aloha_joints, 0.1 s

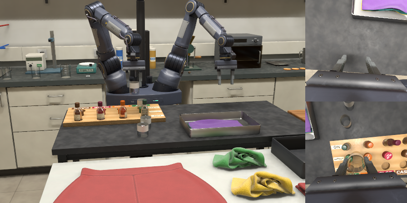R joints -20 22 8 105 -29 59 44, 431 -87 182, 14 0 -99, -1 -100 0, 49. L joints -21 3 -55 111 -11 48 -29, 355 422 156, 17 0 -99, -1 -100 0, 59. Torso joints 535. Base. Camera 2005 -223 550, -95 14 -28, 15 99 -1
[-0.374, 0.056, -0.954, 1.934, -0.193, 0.846, -0.513, 0.54, -0.348, 0.387, 0.143, 1.829, -0.512, 1.023, 0.759, 0.45, 0.535, 0.000, 0.000, 0.000]

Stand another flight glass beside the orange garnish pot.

[-0.374, 0.057, -0.954, 1.935, -0.193, 0.845, -0.512, 0.54, -0.328, 0.275, 0.139, 1.968, -0.503, 0.993, 0.748, 0.42, 0.535, 0.000, 0.000, 0.000]
